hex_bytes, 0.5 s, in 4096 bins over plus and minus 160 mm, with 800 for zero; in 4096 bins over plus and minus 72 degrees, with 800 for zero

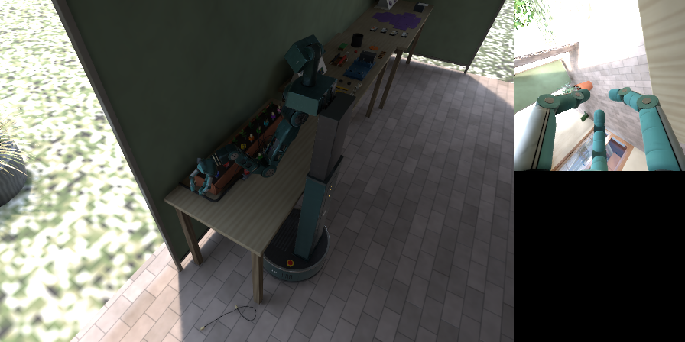R -290 1094 900, -43 69 -58, 87 49 -6, 34, tips 0 -25 152, 22 13 153, -22 13 152. Base. Camera 2154, -1 73 68, 100 1 0

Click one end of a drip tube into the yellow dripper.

88B87F8B5800800800C55800800800800800800800800800800800800
